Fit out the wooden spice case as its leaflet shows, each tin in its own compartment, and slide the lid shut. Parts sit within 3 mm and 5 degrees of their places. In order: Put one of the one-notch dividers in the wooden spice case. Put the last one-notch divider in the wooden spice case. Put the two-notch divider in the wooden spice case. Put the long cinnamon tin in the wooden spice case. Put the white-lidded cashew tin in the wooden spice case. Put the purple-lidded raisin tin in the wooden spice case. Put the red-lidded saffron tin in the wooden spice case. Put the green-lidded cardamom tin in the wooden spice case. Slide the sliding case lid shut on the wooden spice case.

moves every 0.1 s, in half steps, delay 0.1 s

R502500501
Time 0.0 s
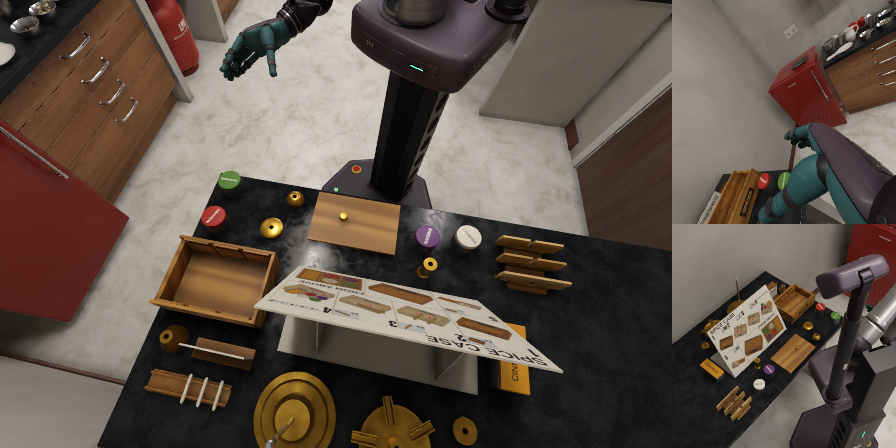C564 R455614399481531407403512523096t515488623i521606624m504606625r487607622l472604602e478512443

hold
Ri501500500r500489501l500498501
Ri502500500m501500500r500458494l502476507
R501498498i502500500m502500500r502437467l506446496
Rm502500500r503449447l507439468
Rr502476456l505461455
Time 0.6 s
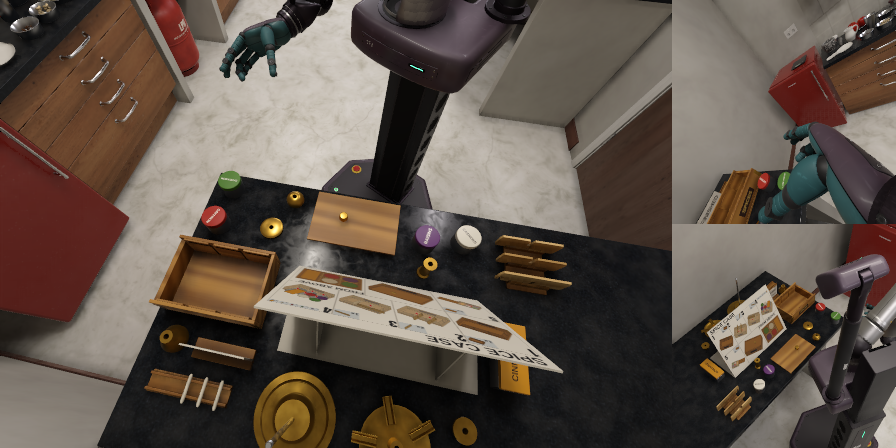C564 R455614399481531407403512523096t515488623i523605624m505606625r488551603l476563606e478512443

Rl501489465
Rr500500496l500501484
Rt500501500i501499500m500499500r500501495
R506496492503496499500t500512501i501485501m500488500r500501496l501500497
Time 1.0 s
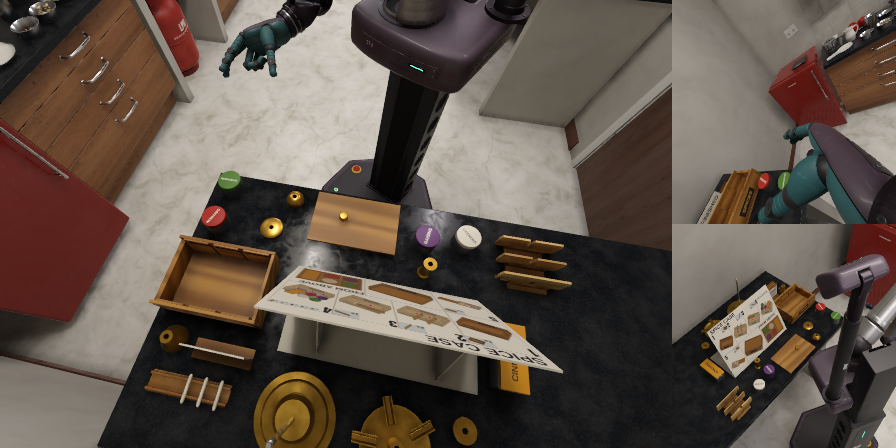C564 R455614399481531407403512523096t515488623i523605624m506606625r490539570l478539562e478512443

R513490480508488498500i500485501
R522484462516478495500t500514501i500487500m500488500
R531478446523470492500t500512500i500488500m500488500l500500499
R538478432523466490500t500513500i500488500m500488500
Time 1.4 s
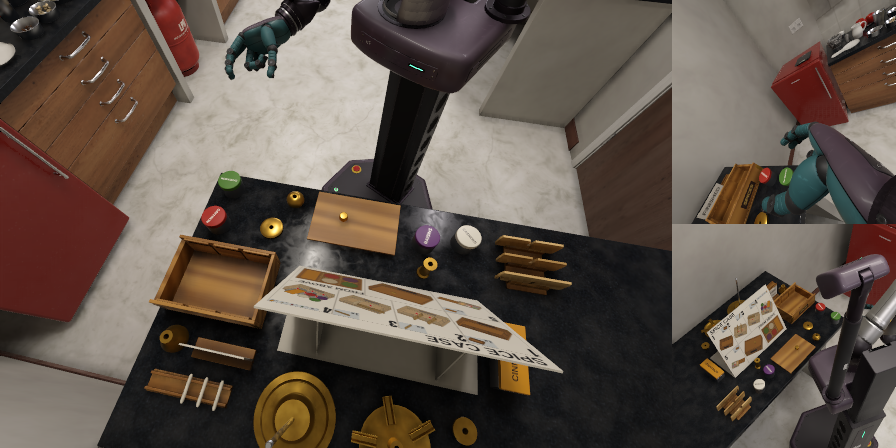C564 R457612395490537407402513515074t515502624i524589625m506593625r490540566l479539560e482505436

R546478427523462490500t500513500i500488500m500488500
R552482423523462490500t500512500i500488500m500488500
R555484423523462490500t500510500i500488500m500488500
R559490423524462488500t500509500i500488500m500488500
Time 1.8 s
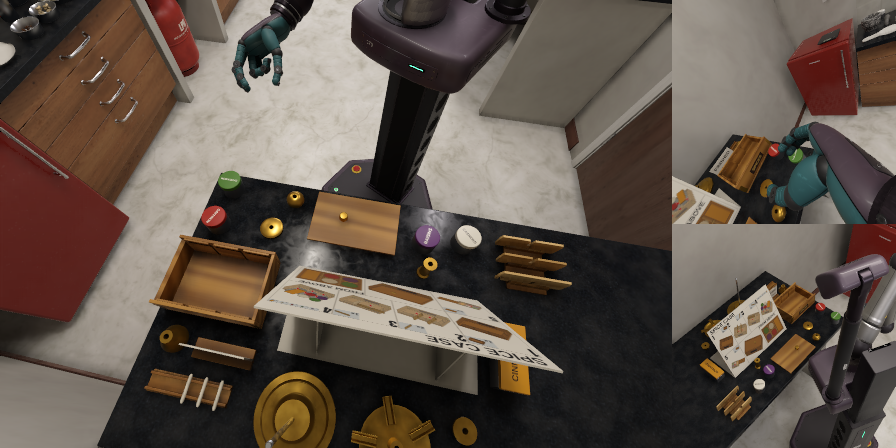C564 R466609382514550414402518495043t515517624i524573625m506577625r490540566l479539560e493493424

R564492423526460489500t500509500i500495500m500488500
R568496423525460491500t500509500i500496500m500495500
R572498423524462493500t500504500m500496500
R579500424524462493500i500499500m500499500
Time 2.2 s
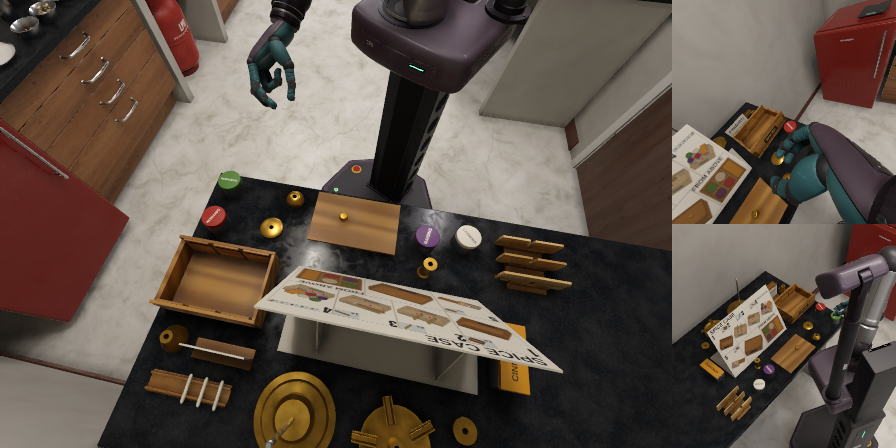C564 R478609368536560429407527475022t515528625i524565626m506565626r490540566l479539560e504486414

R583502424526462493500t500505498i499496499m500495498r500500499
R588504424525462495500t500501500i500499500m500499500r501500500
R592506424526462498500t500506499i500496499m500497499r500500499l500500499
R598508425525460500500t501510498i500495499m500496499r500500497l501500497
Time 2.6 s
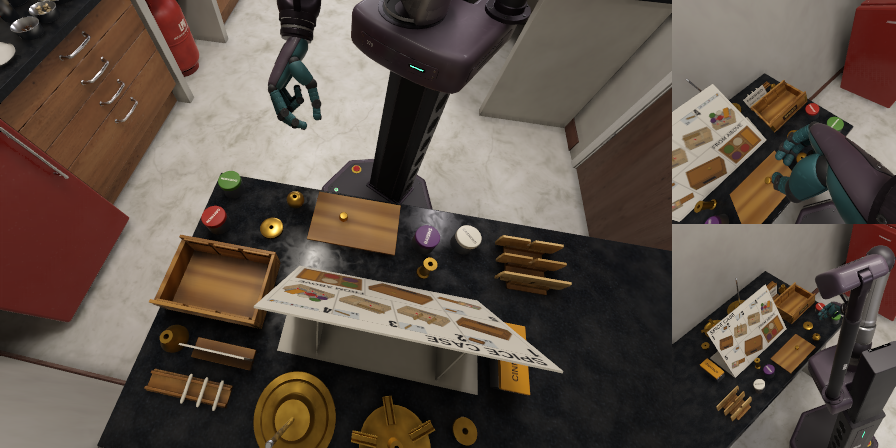C564 R494610355554568450416536459016t515531624i523562625m506562625r490540566l479539559e513483408

R606508425523460503500t500499500i500501500m500501500r500500501l501500500
R611510427522462505500r500500501l500500501
R614512429520464509500
R617514433516466508500
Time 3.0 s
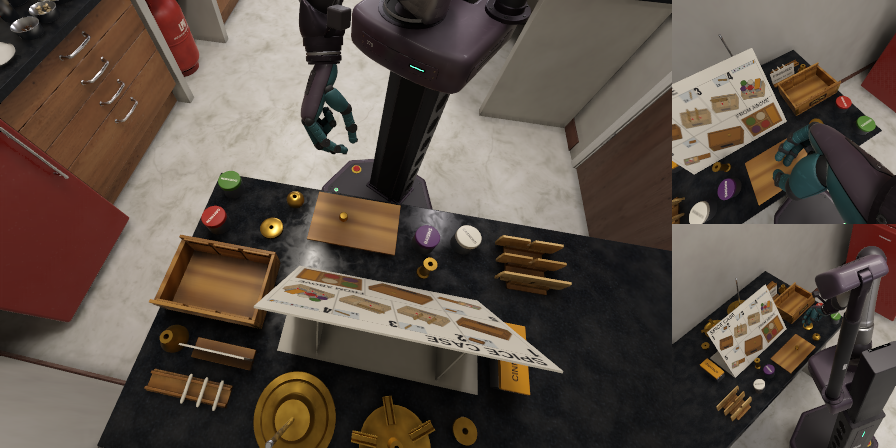C564 R513612342562575474427542446015t515532624i524562625m506563625r490540566l479539559e518482401

R620514437513466509500
R622514440508468511500
R624516446505470512500e478522448
R626518451503472511500e450534444
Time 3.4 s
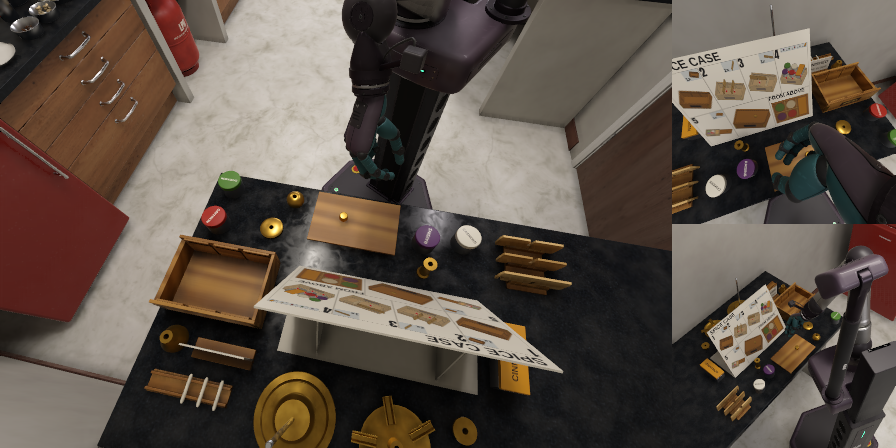C564 R534615331560580493436542435017t515530624i524563625m506563625r490540566l478539559e518484392

R624516455499474511500e450542433
R626516458495474509500
R627518461491476509500
R630522465490478506500
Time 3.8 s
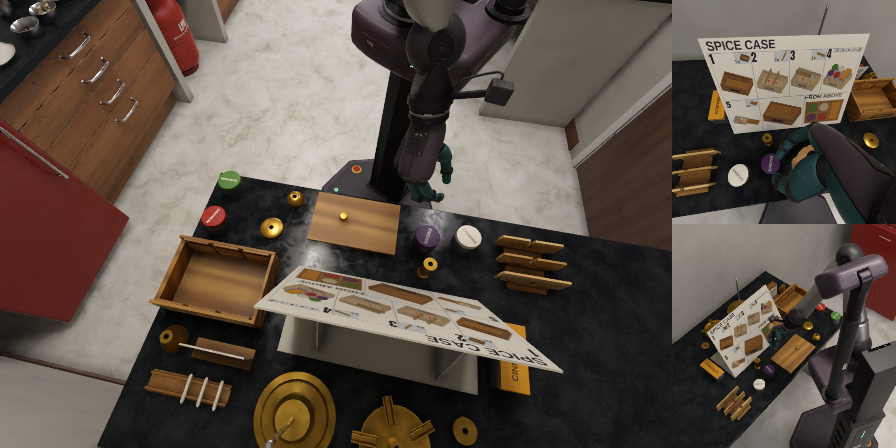C564 R557619323555584503445538425017t515530624i524563625m506563625r490540566l478539559e512493378

R630524469486480504500
R629528475485480503500
R628534480482480504500e529580393
R626540485480480503500
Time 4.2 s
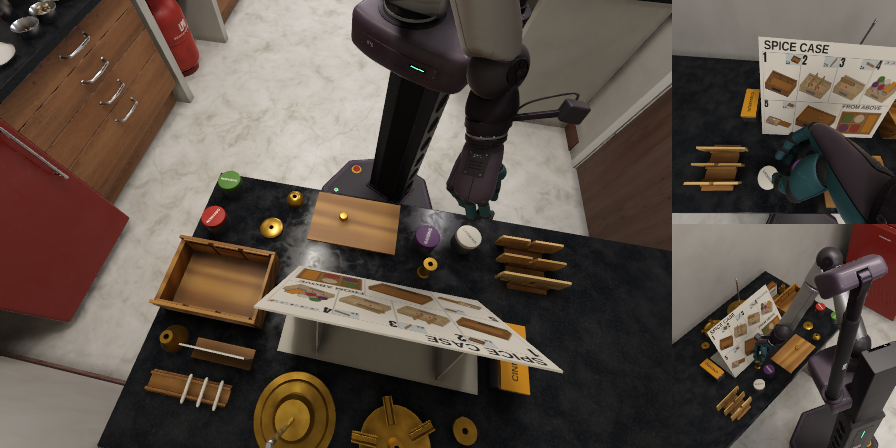C564 R580624317551586504455531416018t515530624i524563625m506563625r490540566l478539559e515504359

R625546487478482502500
R622554492477482501500
R617562496475482500500
R609572503471482498500
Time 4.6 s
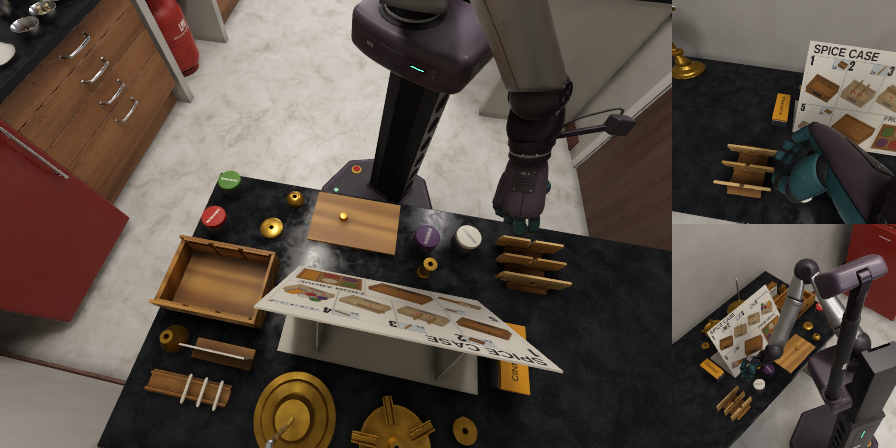C564 R602633314550587499465519408018t515530624i524563625m506563625r490540566l478539559e527521342

R602582509467482498500
R584582513469482499500
R564576516470484500500
R537554515479490500500e545580479
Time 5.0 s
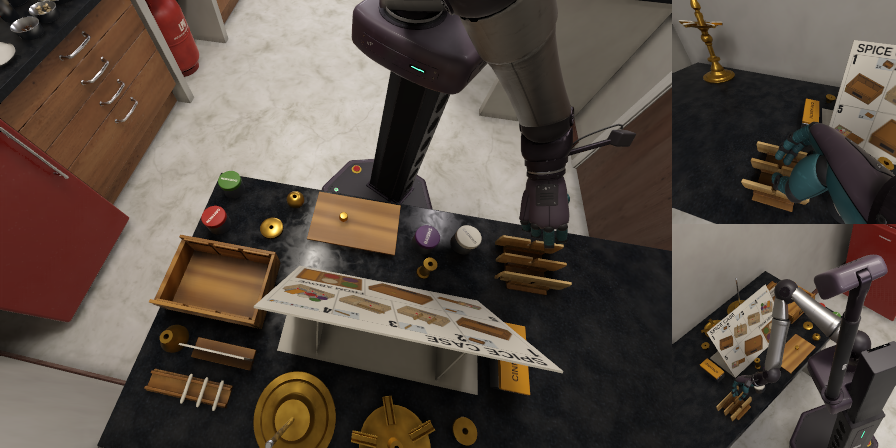C564 R620647314551585488476501403018t515530624i524563625m506563625r490540566l478539559e541542332

R517528511488494501500
R504508505
hold
hold
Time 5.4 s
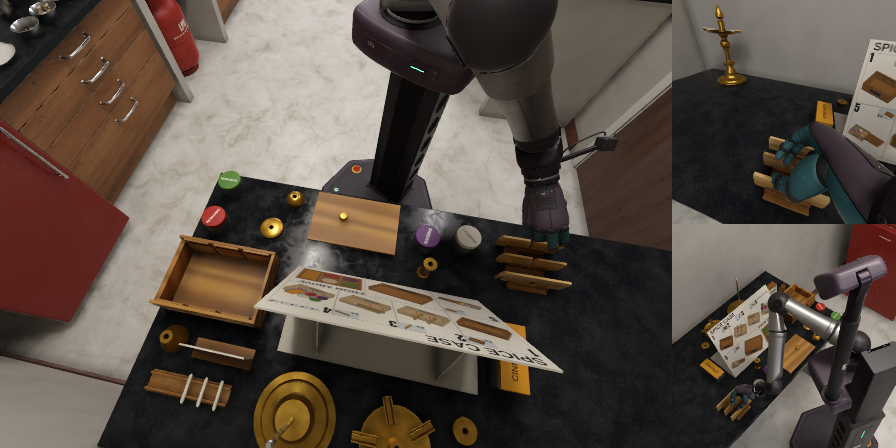C564 R623652315551585484479494402018t515530624i524563625m506563625r490540566l478539559e544548330

hold
hold
hold
R498498504
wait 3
R499504502
R500512504
R501528507
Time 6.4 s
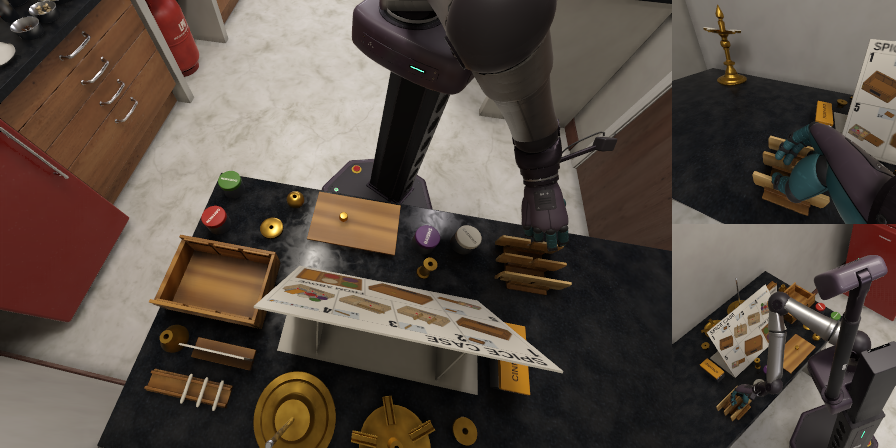C564 R623653316551585484479494402018t515530624i524563625m506563625r490540566l478539559e544548330

R502540510
R500548509
R499546506
R500538504
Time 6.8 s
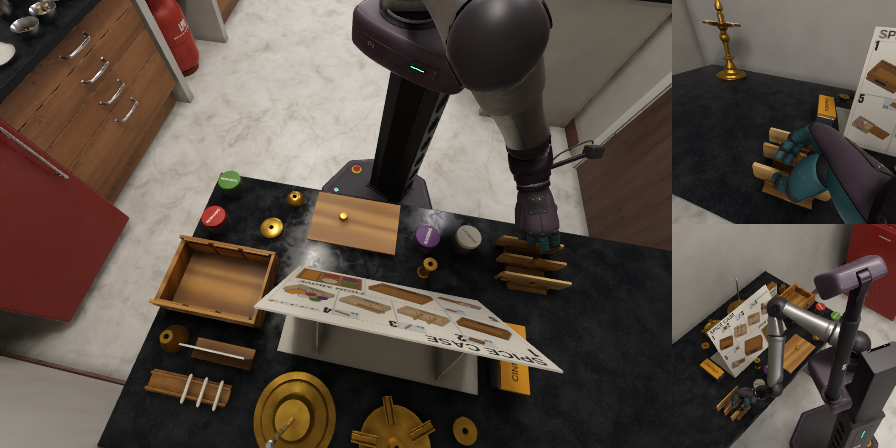C564 R623661317551585484479494402018t515530624i524563625m506563625r490540566l478539559e546555329

R499528502
hold
hold
hold
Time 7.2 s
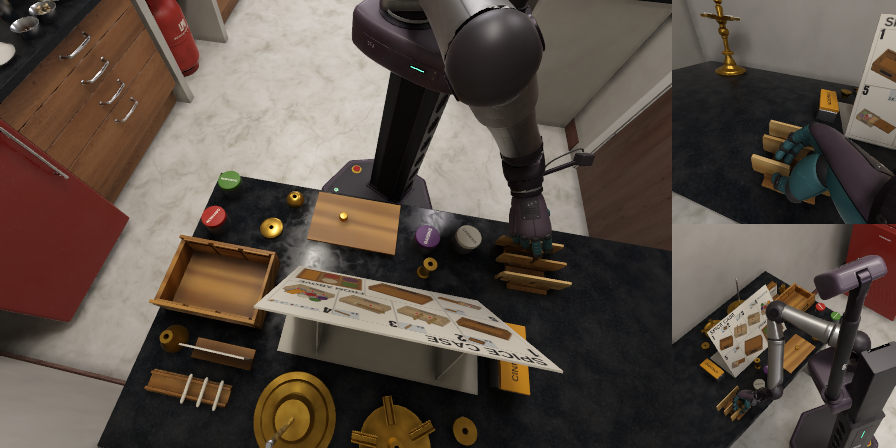C564 R623665317551585484479494402018t515530624i524563625m506563625r490540566l478539559e547559329

hold
Rt500504500i500496500m500496500
hold
Ri500496500m500496500
Rt500503500i500495500m500496500
Rt500503500m500496500
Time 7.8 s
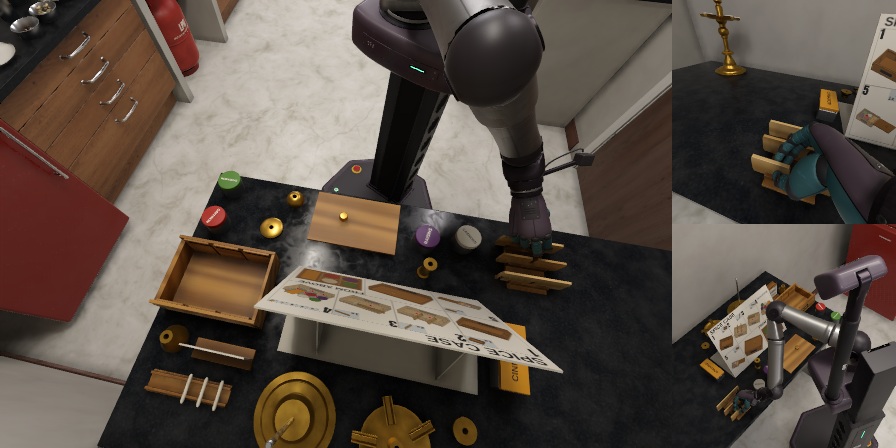C564 R623665317551585484479494402010t515534624i524559625m506559625r490540566l478539559e547559329

Ri500495500m500496500
Rt500503500i500495500m500496500
Rt500499500i500495500m500495500
Ri500499500m501500500
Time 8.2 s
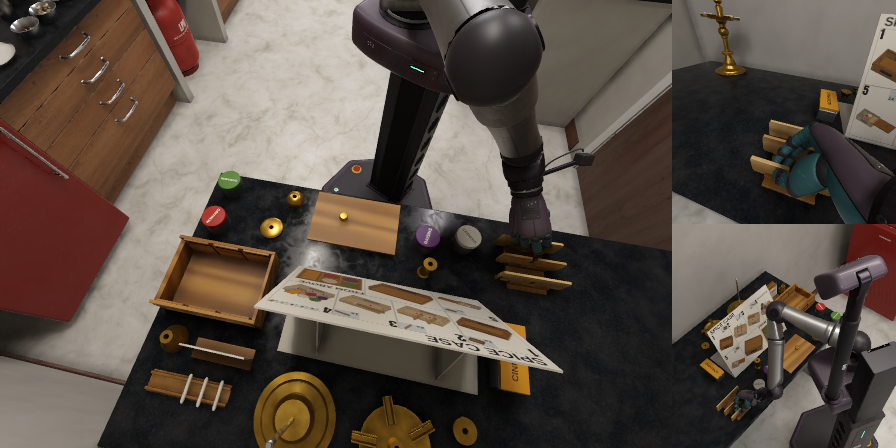C564 R623665317551585484479494402004t515536624i524554626m506555625r490540566l478539559e547558329

R501500503t500506498i499498499m500499499
Rt501514496i499497498m500497498r500500497l501500497
Rt502516495i498494497m499494497
R499492502i498493497r500500497
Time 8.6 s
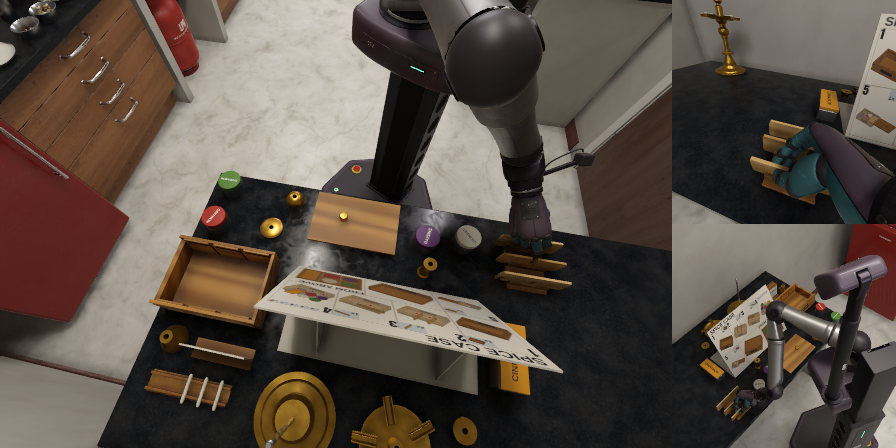C564 R623665317551585484479494402002t515537624i524554626m506554625r490540564l479539558e547559329

R499480502t501513496i498492497m499493497r500500497l501501498
R499460502l501501498
R500436504r500500497l500500498
R498414504r500500497l500500498
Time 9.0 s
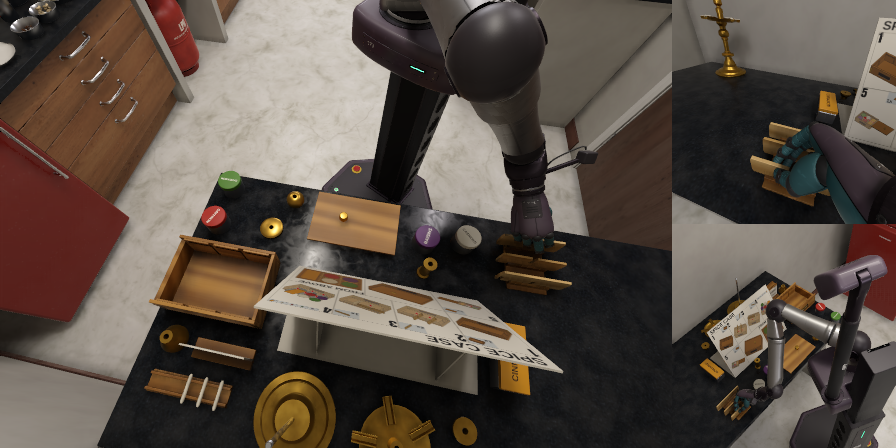C564 R623661317551585484479494402001t515537624i524553625m506554625r490540561l479540555e546553330

R498398504
R499392502r500501498l500501498e477410522
R501398503
R501416503
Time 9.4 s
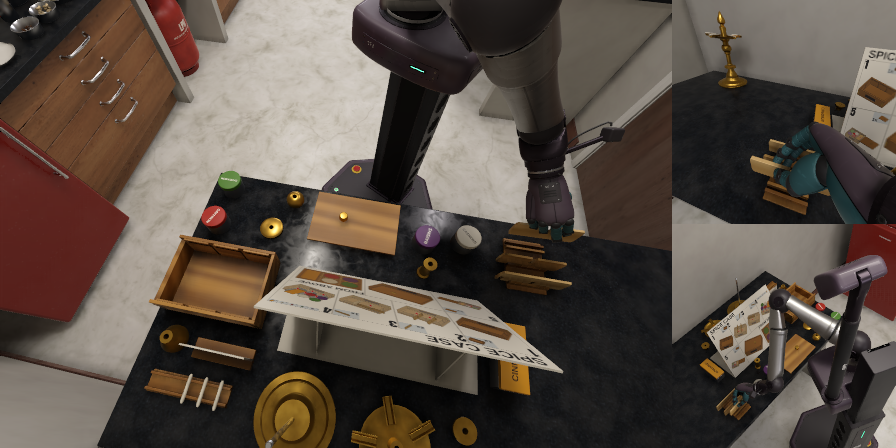C564 R623643317551585484479494402001t515537624i524553625m506554625r490540558l479540553e542537333

R499438502r499501499l500501499
R499460502
hold
Rr500501499
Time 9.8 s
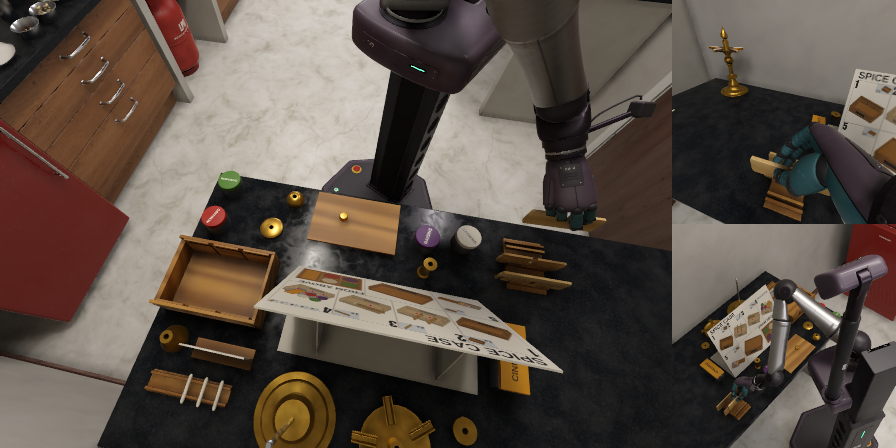C564 R623633317551585484479494402001t515537624i524553625m506554625r490541557l478541552e540530336

hold
hold
B501497503
B503489512
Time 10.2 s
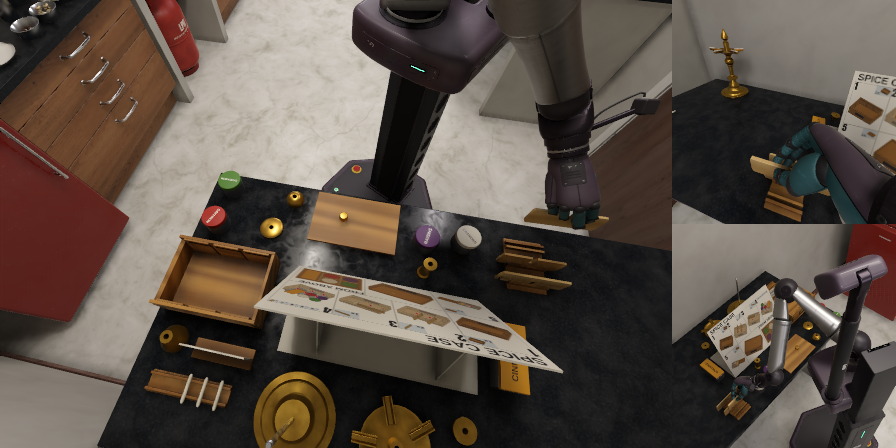C564 R623632317551585485480494402001t515537624i524553625m506554625r490542556l478542551e540530336

B506477525
B510465537
B514455548
B517448556
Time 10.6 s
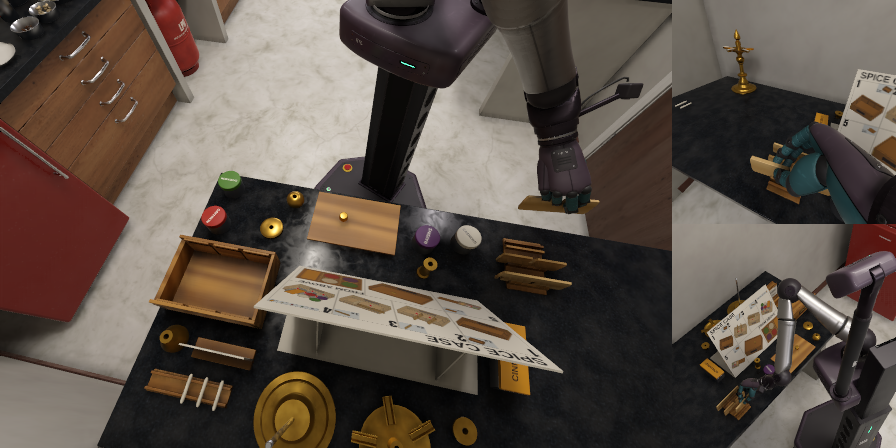C564 R621632331552585490490494401001t515537624i524553625m506554625r490542556l478542551e536529341

B519442563
B520439566
B520439567
R499498502 B520441565
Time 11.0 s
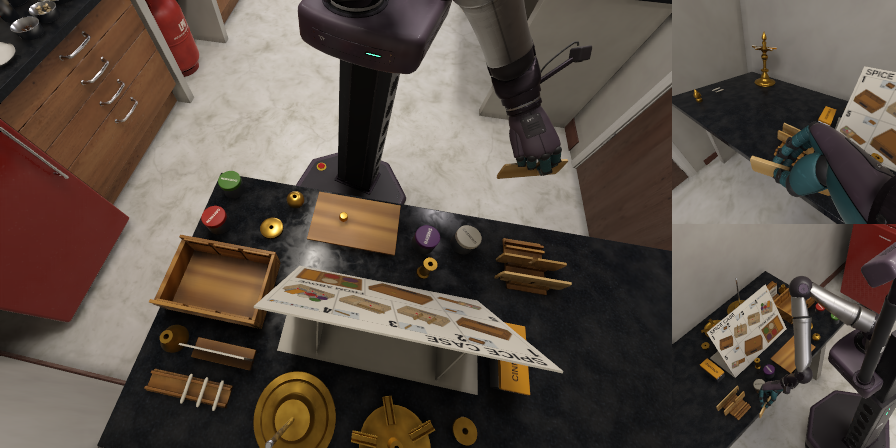C564 R613632355553585500509494401001t515537624i524553625m506554625r490542556l478542551e528530349

B518445560
B516452552
B512461543
B509471532
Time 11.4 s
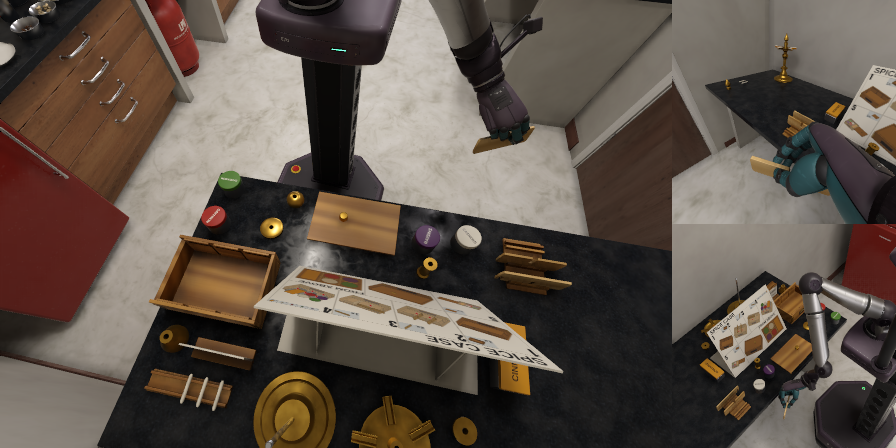C564 R603632374553585509525494403001t515537624i524553625m506554625r490542556l478542551e520530354

B505482519
hold
hold
hold
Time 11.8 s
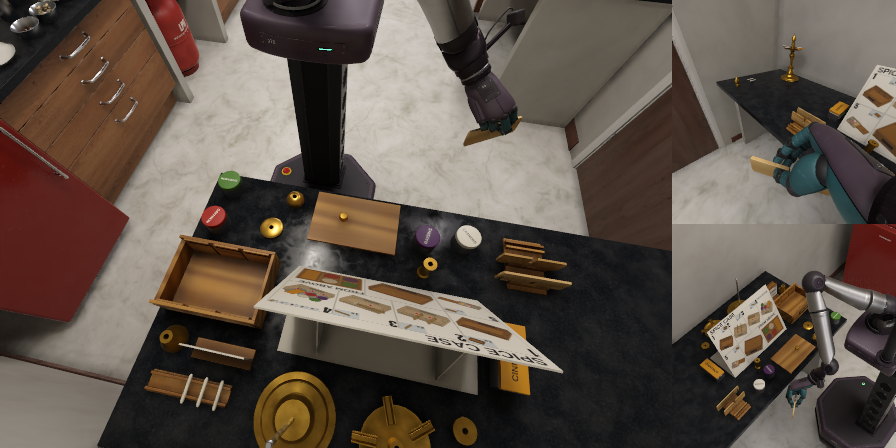C564 R600632377552585510528494404001t515537624i524553625m506554625r490542556l478542551e518530355

hold
hold
hold
hold
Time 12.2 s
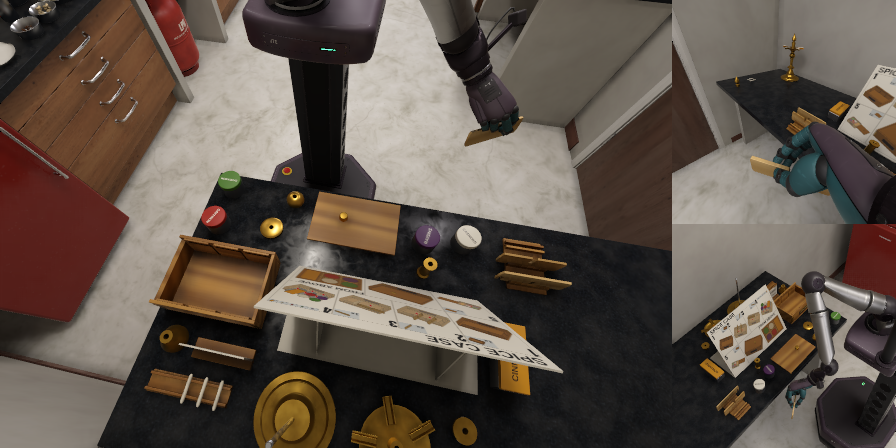C564 R600632377552585510528494404001t515537624i524553625m506554625r490542556l478542551e518529355

R478498491500508500500
R455498478500516500500
R421496461500530500500
R400496449502538501500
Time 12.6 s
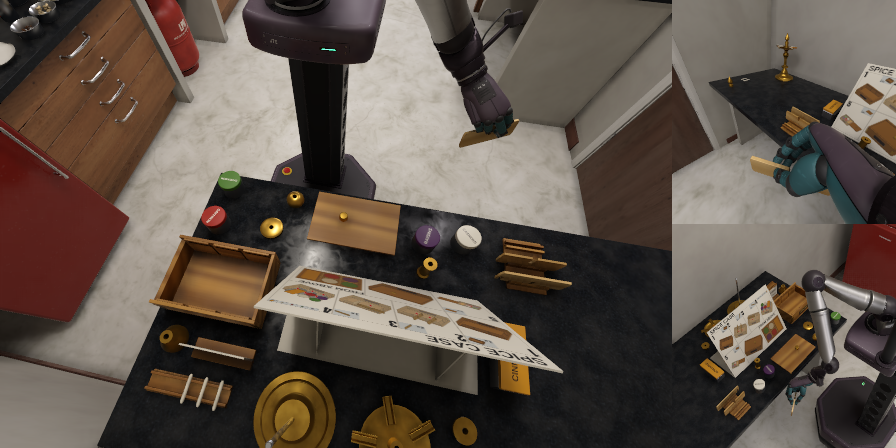C564 R594632374553585506520494402001t515537624i524553625m506554625r490542556l478542551e515528354

R386494442502544501500
R382494437502546501500
R382494437500546500500e438490485
R382496437500546500500
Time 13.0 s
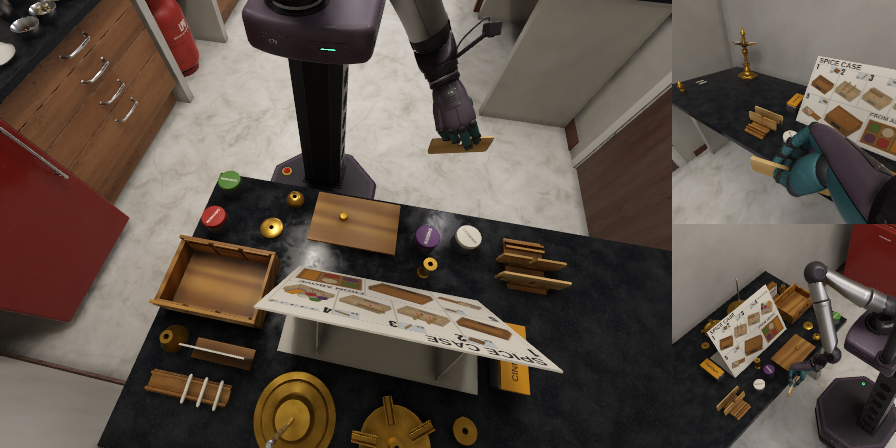C564 R573631362552585492492496400001t515537624i524553625m506554625r490542556l478542551e505525352

R382496437500546500500
R382496437502546501500
R382496440502546501500
R382496440502546501500
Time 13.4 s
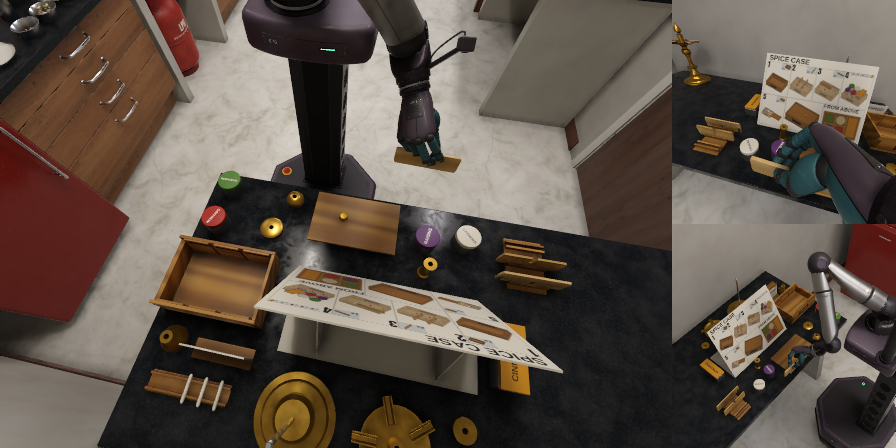C564 R552631350548585479465497406001t515537624i524553625m506554625r490542556l478542551e492523351

R383494438500546500500e426484504
R382494437500546500500e424484507
R382496437500546500500e426484511
R383496438502546501500e428480516
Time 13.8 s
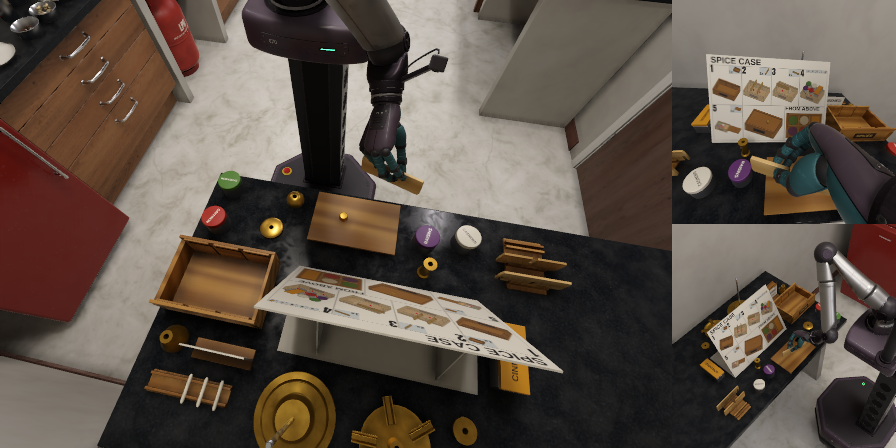C564 R531630338541585467440497420001t515537624i524553625m506554625r490542556l478542551e478520352

R386494437500546500500
R384494436501546498500
R384494436501546498500
R383494436501546498500
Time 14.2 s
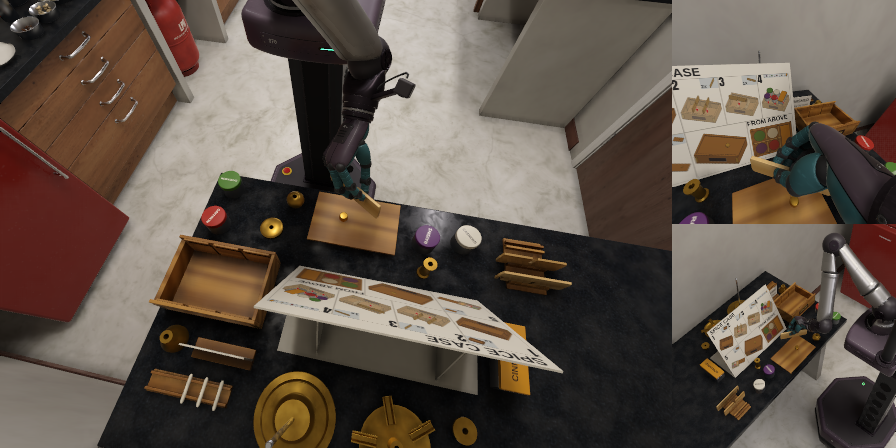C564 R510629326530585457420498440001t515537624i524553625m506554625r490542556l478542551e466516356

R384494436500546500500
R384494436502546501500e449492523
R383494438502546501500
R384496436501546498500
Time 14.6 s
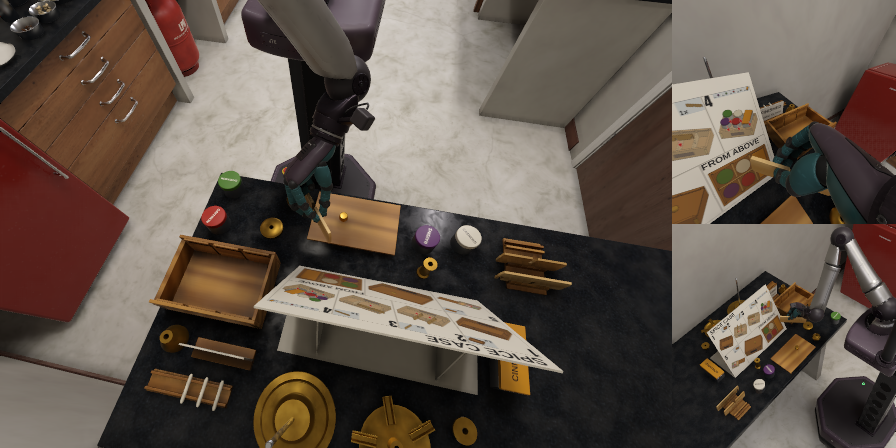C564 R488629314517586451406499465001t515537624i524553625m506554625r490542556l478542551e457514360

R384500436501546498500
R387508436501546498500
R390526439500544500500
R395546442500542500500
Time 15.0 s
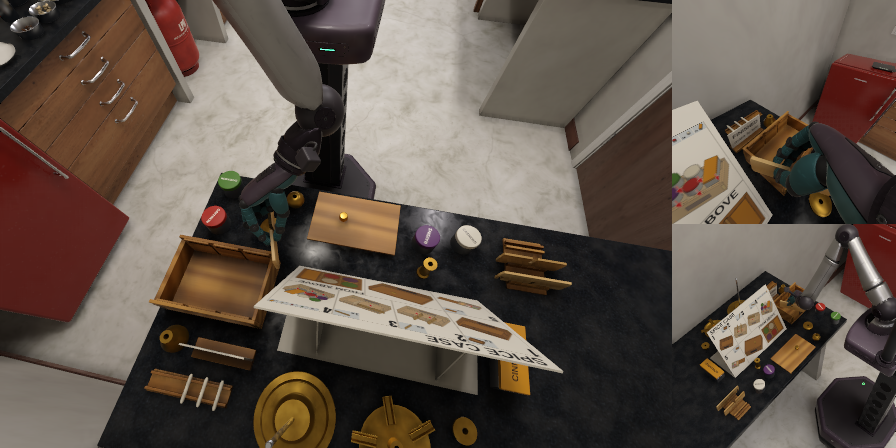C564 R468630302504586449400500493001t515537624i524553625m506554625r490542556l478542551e451516361

R398558444498542499500
R403562444498540499500e472576467
R418554454500532500500
R438542467500524500500
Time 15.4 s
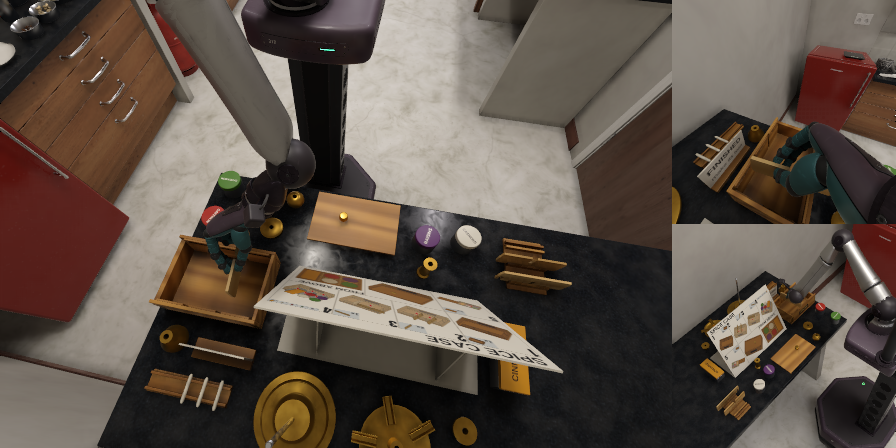C564 R450641292492586449401501517001t515537624i524553625m506554625r490542556l478542551e446528356

R464522483500514500500
R485508494
hold
hold
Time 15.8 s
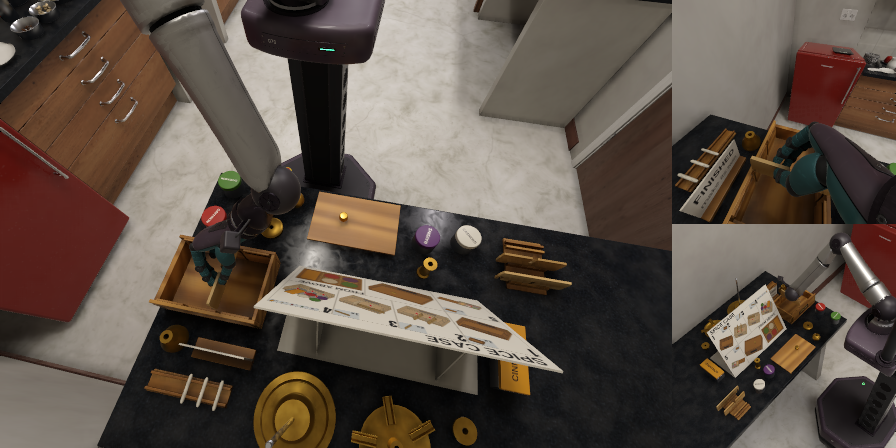C564 R445644290489586450403501523001t515537624i524553625m506554625r490542556l478542551e445532354

hold
hold
R502498501
hold
hold
R501498503
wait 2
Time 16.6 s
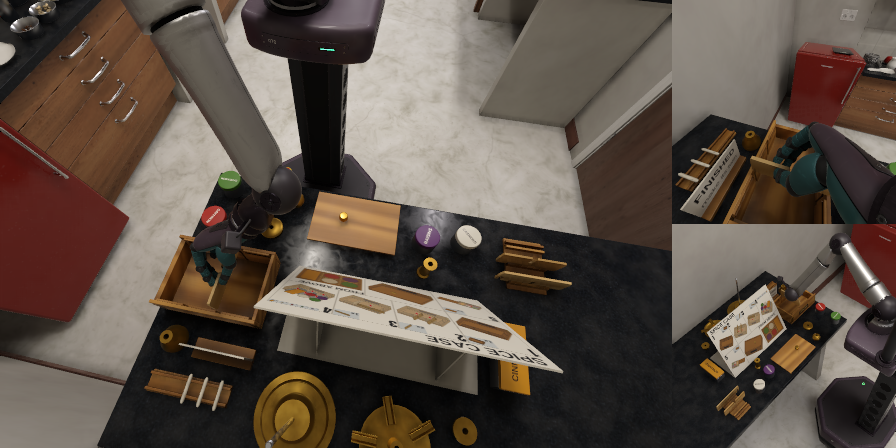C564 R445644290489586450403501523001t515537624i524553625m506554625r490542556l478542551e445532354

R498506499
R496514495498500499500
R497520496
R499522497
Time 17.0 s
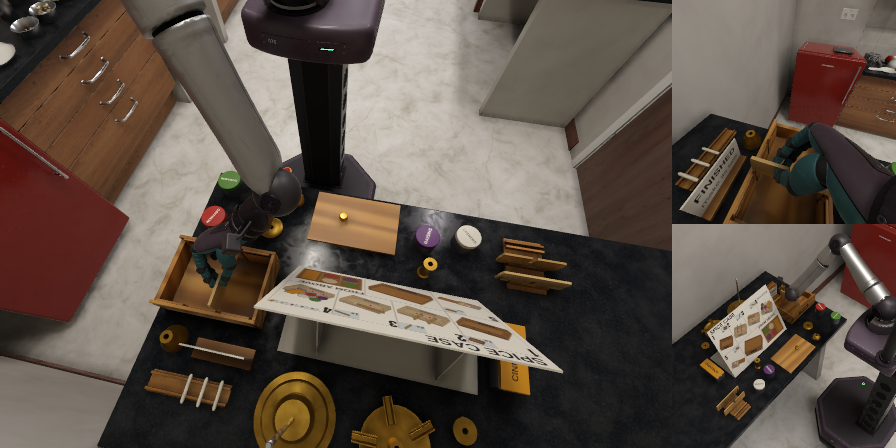C564 R445646289489586449403501523001t515537624i524553625m506554625r490542556l478542551e445534354

R500520500
R499518502
hold
hold
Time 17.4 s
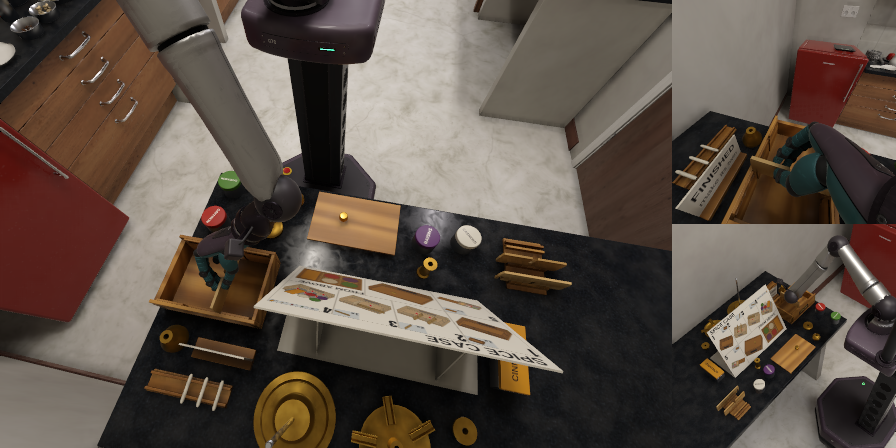C564 R445650289489585449403501523001t515537624i524553625m506554625r490542556l478542551e446537352

hold
R500508500
R498516499502500501500
R498528499
